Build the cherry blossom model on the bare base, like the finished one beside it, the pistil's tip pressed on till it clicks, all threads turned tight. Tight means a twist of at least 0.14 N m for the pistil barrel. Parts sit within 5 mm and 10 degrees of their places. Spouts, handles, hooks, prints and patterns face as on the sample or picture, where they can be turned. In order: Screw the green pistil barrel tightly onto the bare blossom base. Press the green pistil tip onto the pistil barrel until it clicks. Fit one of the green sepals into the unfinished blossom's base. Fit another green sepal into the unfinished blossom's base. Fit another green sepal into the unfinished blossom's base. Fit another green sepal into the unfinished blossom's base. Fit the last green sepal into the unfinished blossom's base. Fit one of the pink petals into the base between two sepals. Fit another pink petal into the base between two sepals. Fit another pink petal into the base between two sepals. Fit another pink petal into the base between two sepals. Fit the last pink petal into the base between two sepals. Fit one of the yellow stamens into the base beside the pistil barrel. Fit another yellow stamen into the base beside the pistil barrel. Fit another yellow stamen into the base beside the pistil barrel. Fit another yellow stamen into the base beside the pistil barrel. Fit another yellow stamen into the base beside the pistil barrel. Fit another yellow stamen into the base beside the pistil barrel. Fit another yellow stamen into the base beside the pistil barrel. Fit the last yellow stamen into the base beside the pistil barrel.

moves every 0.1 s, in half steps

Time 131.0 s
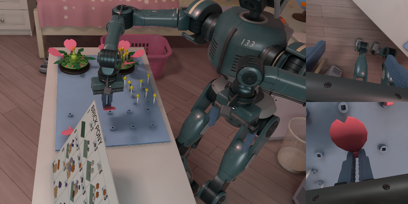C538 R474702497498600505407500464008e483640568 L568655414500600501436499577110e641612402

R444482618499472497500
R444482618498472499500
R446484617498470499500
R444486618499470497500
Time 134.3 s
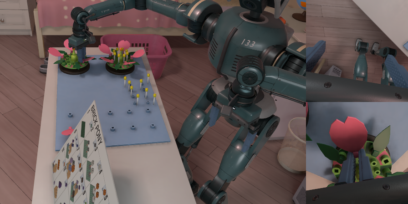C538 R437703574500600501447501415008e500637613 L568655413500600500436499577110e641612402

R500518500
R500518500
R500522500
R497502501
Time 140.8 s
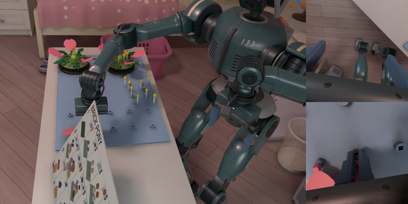C538 R464713474499600507598500522008e487650541 L568655414500600500436499577110e641612402

R500486500
R499474504500498500500
R496466520500490500500
R491464541500478500500
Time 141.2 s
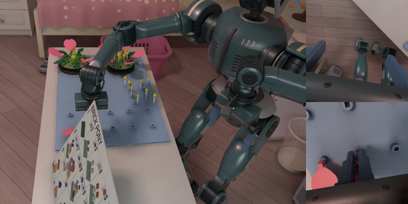C538 R463707476498600506596500526008e486648543 L568655413500600501436499577110e641612402

R482464572498462499500
R475464601498448499500
R469464618498440499500
R468462626499436497500
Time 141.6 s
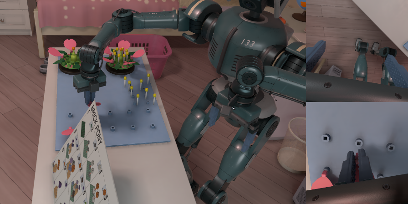C538 R458699497496600504580501561008e483644563 L568655414500600501436499577110e641612402

R468464628499434497500
R470466627499434497500
R470466627501434498500
R468466626501432498500
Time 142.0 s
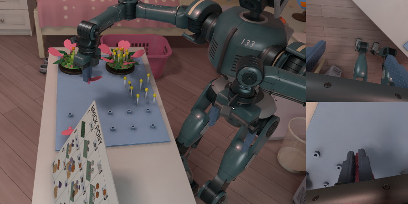C538 R451692524497600501543500590008e486640588 L568655414500600501436499577110e641612402

R468470626501432498500
R470474629499432497500
R470480629501434498500
R470486629501434498500
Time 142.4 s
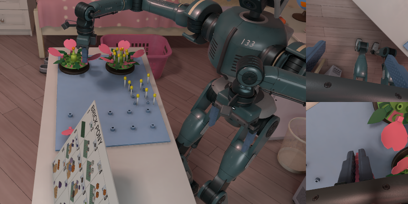C538 R445687552498600500496500600008e495637606 L568655414500600501436499577110e641612402

R468498628501432498500
R468510626501432498500
R470522621503436499500
R473530611503442499500
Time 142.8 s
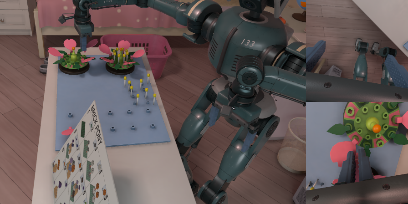C538 R439689578500600500451500587008e502635616 L568655414500600501436499577110e641612402

R480534586502454501500
R485534556502468501500
R493532527502484501500
R497528508500494500500
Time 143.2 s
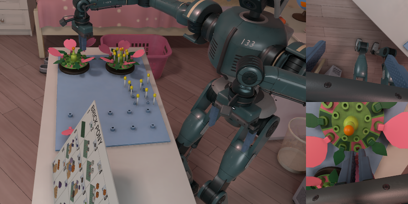C538 R436696588500600501435500576008e505636618 L568655414500600500436499577110e641612402

R500516500
hold
hold
hold
R498502499
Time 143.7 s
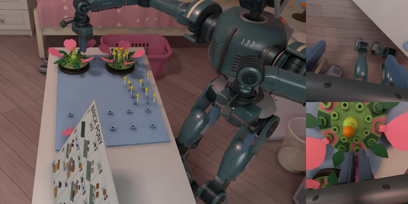C538 R436697588500600501435500576008e505636618 L568655414500600500436499577110e641612402

R496506499502502501500
R497510497
R499512497
R500512500
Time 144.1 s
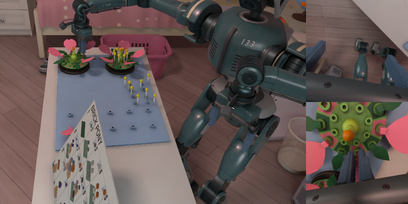C538 R436699588500600501436499576008e504636618 L568655414500600500436499577110e641612402

R501512503
R500512500
R500512500
R500512500
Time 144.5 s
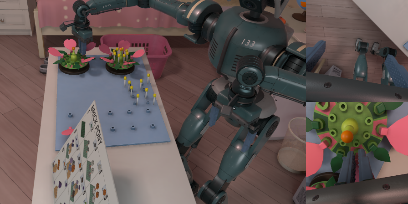C538 R436701588500600501436499577008e504636618 L569655414500600500436499577110e641612402

R500516500
R500516500
R498514499
R498518499
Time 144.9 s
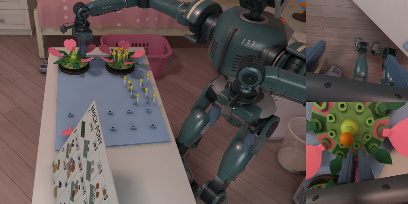C538 R436704588500600501436499577008e504637617 L569655413500600501436499577110e641612402

R498518499
R498520499
R498524499
R498504499
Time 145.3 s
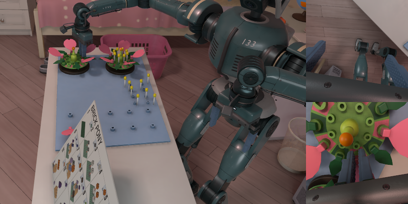C538 R436704588500600501436499577008e504637617 L569655413499600501436499577110e641612402

hold
hold
hold
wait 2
R500502500
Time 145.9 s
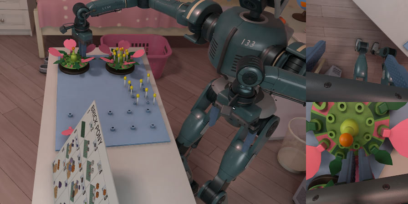C538 R436704588500600501436499577008e504637617 L568655413500600500436499577110e641612402

hold
hold
hold
R500500500
hold
hold
hold
R500500500500500500509
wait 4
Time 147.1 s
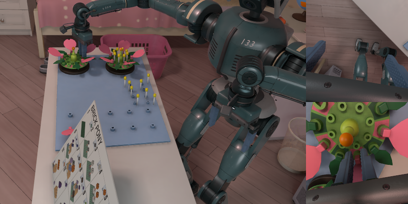C538 R436704588500600501436499576017e504637617 L568655414500600500436499577110e641612402

hold
hold
R500488500
R500474500500500500526
R501460492500504500500
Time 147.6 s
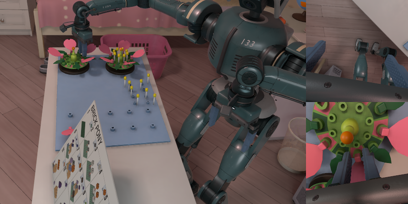C538 R436701588500600501436499576025e504636618 L568655414500600500436499577110e641612402

R501456477500512500500
R504458449498526499500
R506462418498540499500
R509472396500550500500
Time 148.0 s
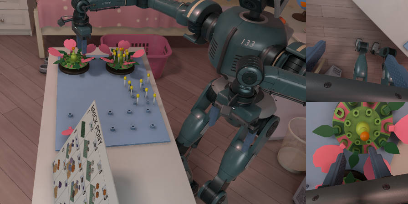C538 R437692578500600500450500587043e502636615 L568655414500600500436500577110e641612402

R510484381499558502500
R510496375499562502500
R509502370499564502500
R509508372499564502500
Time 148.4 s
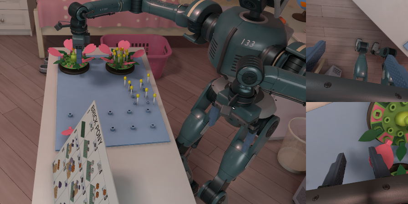C538 R439691552498600501491499600043e493639604 L568655414500600500436500577110e641612402

R510512375499564502500
R511514373499564502500e465508415
R511514373499564502500
R509514372499564502500
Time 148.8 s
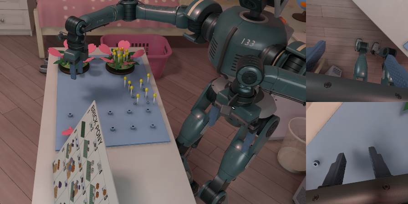C538 R441693525497600501537500593043e486642585 L568655414500600500436500577110e641612402

R510518375501564503500
R511518373501564503500
R510516375501564503500
R511516373501564503500
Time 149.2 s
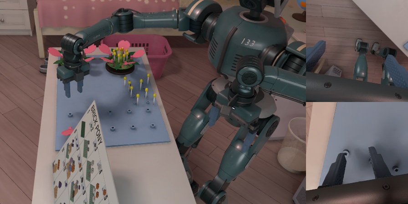C538 R443697499497600504574500567043e483644560 L568655414500600500436500577110e641612402

R510516375501562503500
R509516385501558503500
R508514399499550502500
R507512429500536500500
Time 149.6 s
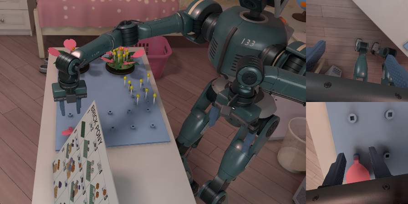C538 R445701475498600506595500531043e490644532 L568655413500600500436500577110e641612402

R504510457500520500500
R499506483499510502500
hold
hold
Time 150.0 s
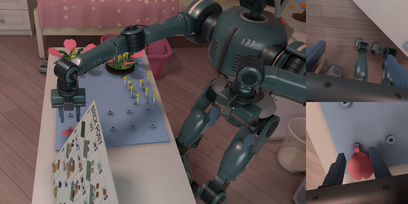C538 R445702469498600507598500521043e495642522 L568655414500600500436500577110e641612402

hold
R497514501500498500493
R497526503
R497534503501498498493
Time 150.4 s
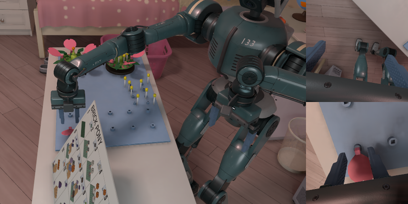C538 R445705469498600507598500522036e495644522 L568655414500600500436499577110e641612402

R499536502500498500493
R500534500
R500528500500500500493
R501516498500500500494
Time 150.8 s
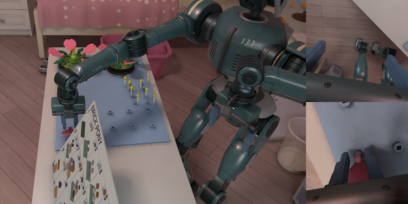C538 R445712470499600507597500523028e498646519 L568655414500600500436500577110e641612402

R501508498
R498504499
hold
hold
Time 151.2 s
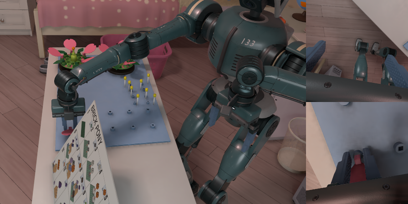C538 R445713470499600507597500523023e499646517 L568655413500600500436499577110e641612402

R500500500500500500493
hold
R500500500500500500494
hold
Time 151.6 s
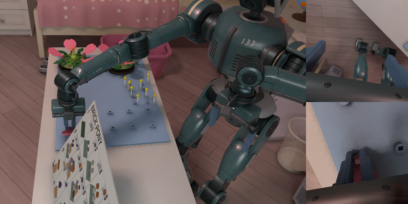C538 R445713469498600507597500523011e499646517 L568655414500600500436499577110e641612402

R500500500500500500496
hold
R500500500500500500496
hold
R500500500500500500497
R500500500500500500497
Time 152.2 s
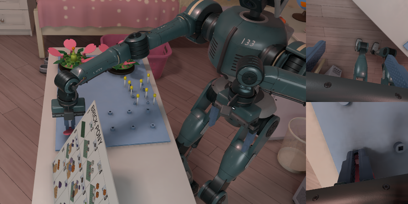C538 R445713469498600507597500523008e499646517 L568655414500600500436499577110e641612402

R500500500500500500497
R500496500
R499482502
R499468504
R496466520500502500500
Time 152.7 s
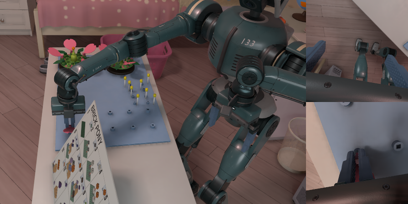C538 R445709470498600507597500523008e497645520 L568655413500600501436499577110e641612402

R492470542500506500500
R485478575498510499500
R478484602498514499500
R474486622499516497500
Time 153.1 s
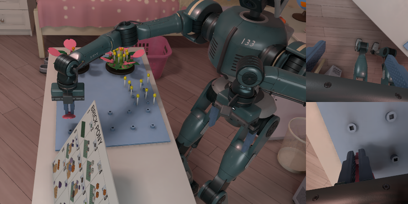C538 R441704484498600506599501516008e487646541 L568655413500600501436499577110e641612402

R475488626499518497500
R474488628496518499500
R474490628496518499500
R474492628498516499500
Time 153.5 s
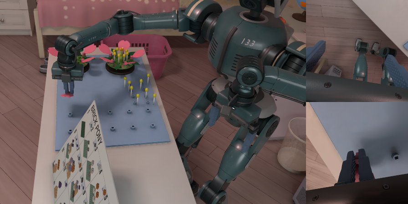C538 R436701511499600504600500503008e483646567 L568655414500600501436499577110e641612402

R472490628498518499500
R472490630498518499500
R472492628498518499500
R472492628498516499500
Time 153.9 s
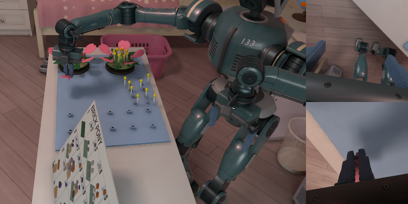C538 R430699538500600503599500490008e486644587 L568655414500600501436499577110e641612402

R473492626498516499500
R475492618498516499500
R478494602500514500500
R485496571500510500500
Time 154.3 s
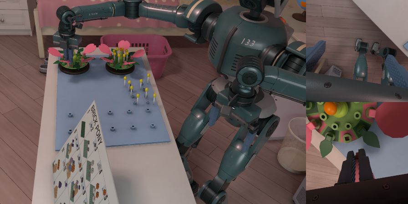C538 R425698563500600501598500479008e491642598 L568655414500600500436499577110e641612402

R491496539499506502500
R496498518
hold
R500500500
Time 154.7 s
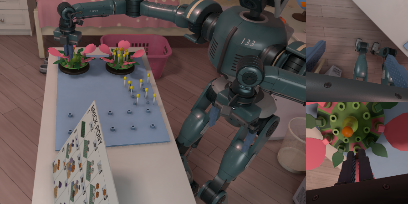C538 R424697569500600501597501476008e492642601 L568655414500600500436499577110e641612402

hold
R500500500
R499504502
R499508502
R499512502
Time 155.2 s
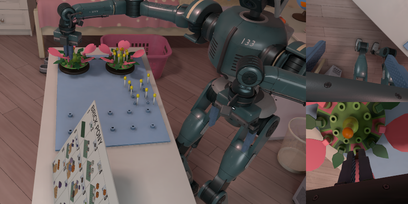C538 R424698569499600501597501476008e492642601 L568655414500600500436499577110e641612402

R500512500499500497500
R500512500
R500510500
R500510500
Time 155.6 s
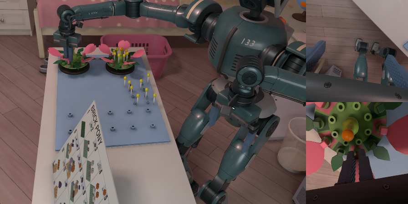C538 R424700569501600500597499476008e492643600 L568655414500600500436499577110e641612402

R500510500
R500512500
R500512500
R500512500
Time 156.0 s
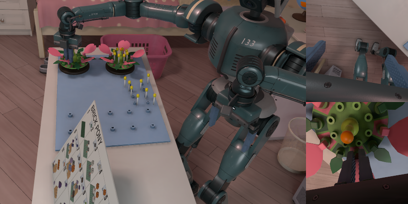C538 R424702569500600500597500476008e492643600 L568655413500600500436499577110e641612402

R500514500
R500516500
R500518500
R500518500502500501500
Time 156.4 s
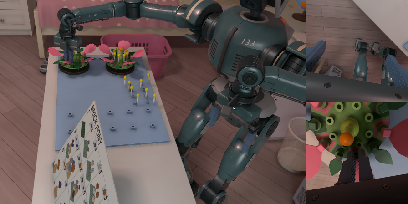C538 R424704569500600500597500476008e492644600 L569655413500600500436499577110e641612402

R500520500
R500522500
R498502499500500500500
R500502500501500498500
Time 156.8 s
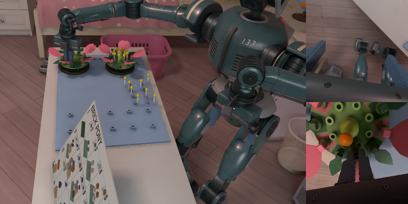C538 R424704569500600501597500476008e492644600 L568655414500600500436499577110e641612402

hold
hold
hold
hold
R500502500500500500509
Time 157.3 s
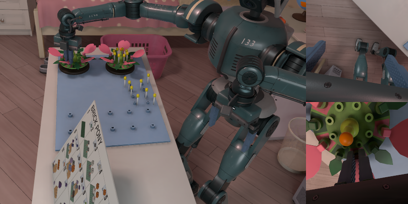C538 R424704569500600501597500476008e492644600 L568655414500600500436499577110e641612402

hold
hold
R500500500
R500498500
R500482500
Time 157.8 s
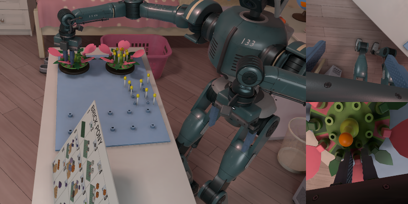C538 R424704569500600501597500476017e492644600 L568655414500600500436499577110e641612402

R498458499500500500493
R498438499
R500428500
R500426500500500500497
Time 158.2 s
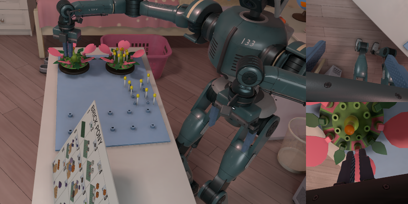C538 R424693569500600501597500476009e492641600 L568655414500600500436499577110e641612402

R500430500
R500444500500500500497
R500462500
R500480500
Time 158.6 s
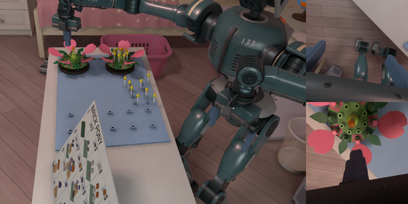C538 R424681569500600501597500476000e491638600 L568655414500600500436499577110e641612402

hold
hold
hold
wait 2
B496497501
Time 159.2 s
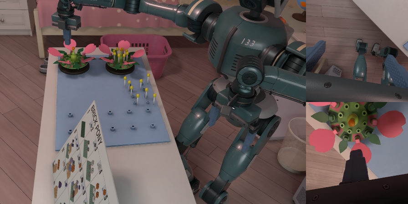C538 R424680569500600501597500476000e491638599 L568655414500600501436499577110e641612402

B488489503
B478481505
B470474507
B465470508
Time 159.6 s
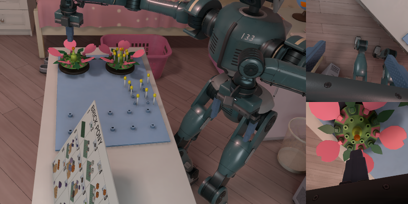C538 R425680579500600501597500477000e492638608 L572655426500600501434499575110e644612413

B464468508
B467471508
B473476507
B481483505
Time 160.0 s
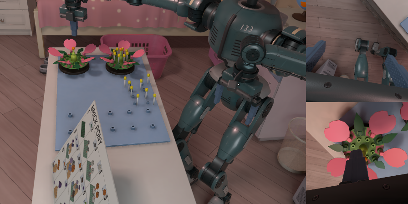C538 R427680592500600501598500479000e493638624 L577655442500600500433500574110e650612432

B491492502
hold
hold
hold
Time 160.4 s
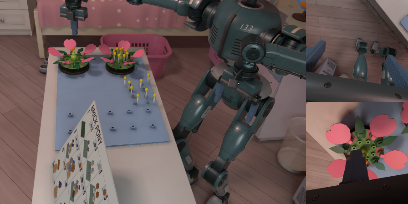C538 R427680593500600501598500480000e493638626 L578655443500600501433499574110e651612435

hold
hold
hold
R509500492500498500521
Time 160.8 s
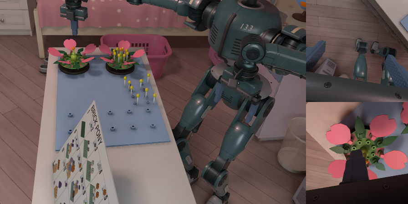C538 R427680593500600501598500480000e493638626 L577655444500600500433499574110e651612435

R522502484500494500500
R547502467500488500500
R570502449500484500500
R589504435500480500500
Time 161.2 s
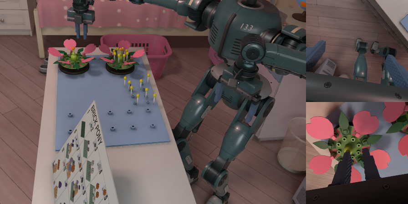C538 R438680585499600501599501489021e495638631 L578655444500600500433499574110e651612435

R602504429501476498500
R608506424501474498500
R608508422499474497500
R606514423499476497500
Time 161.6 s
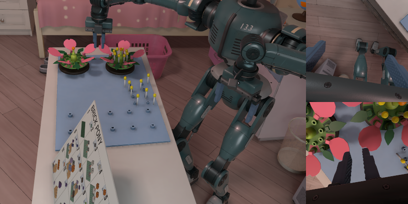C538 R460682569500600501600500507021e497639633 L578655444500600500433500574110e650612435

R606518423499476497500
R606528422500474500500
R603536425500474500500e482516460
R587550436499478497500e484518461
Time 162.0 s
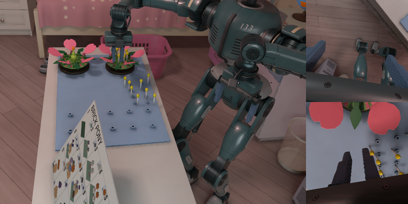C538 R482688553500600501597500525021e494642627 L578655444500600500433500574110e650612435

R570558449499484497500
R545552466501490498500
R523534482
R508516494498498499500
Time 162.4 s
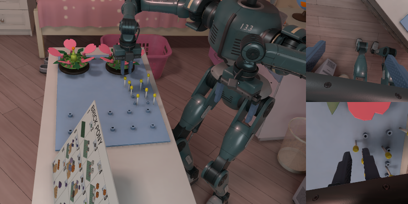C538 R490698547501600501595499531021e492646621 L577655444500600500433499574110e651612435

R503506499
hold
hold
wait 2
R496512501
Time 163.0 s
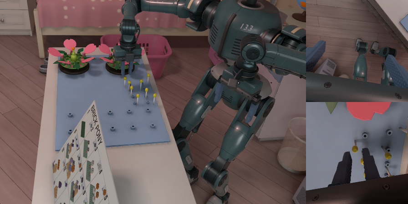C538 R490698547501600500595499531021e492646622 L578655444500600500433499574110e651612435

R493524502
R495530503502500501500
R498526499
R498518499
